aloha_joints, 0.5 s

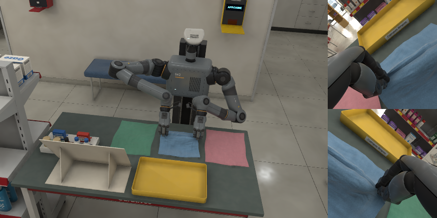R joints 86 70 -89 136 -130 70 -88, 414 -87 75, 0 1 -100, 100 6 0, 0, tips 16 44 121, 24 53 126, 6 58 123, -13 49 121. L joints 9 33 -45 144 -1 -103 58, 407 97 74, -1 -1 -100, -100 -3 1, 0, tips 14 -41 121, 23 -46 123, 6 -55 122, -13 -48 121. Torso joints 594. Base. Camera 1846 94 1200, -83 -12 -55, -17 98 4
[0.153, 0.568, -0.794, 2.505, -0.022, -1.803, 1.005, 0.00, 0.014, -0.041, 0.121, 0.023, -0.046, 0.123, 0.006, -0.055, 0.122, -0.013, -0.048, 0.121, 1.507, 1.226, -1.561, 2.372, -2.272, 1.219, -1.528, 0.00, 0.016, 0.044, 0.121, 0.024, 0.053, 0.126, 0.006, 0.058, 0.123, -0.013, 0.049, 0.121, 0.594, 0.000, 0.000, 0.000]

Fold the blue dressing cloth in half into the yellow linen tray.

[0.263, 0.511, -0.707, 2.482, 0.074, -1.898, 0.961, 0.00, 0.020, -0.062, 0.111, 0.022, -0.030, 0.115, 0.006, -0.051, 0.120, -0.013, -0.048, 0.121, 1.561, 1.261, -1.514, 2.318, -2.148, 1.201, -1.631, 0.00, 0.021, 0.068, 0.109, 0.022, 0.032, 0.116, 0.006, 0.051, 0.120, -0.013, 0.049, 0.121, 0.594, 0.000, 0.000, 0.000]
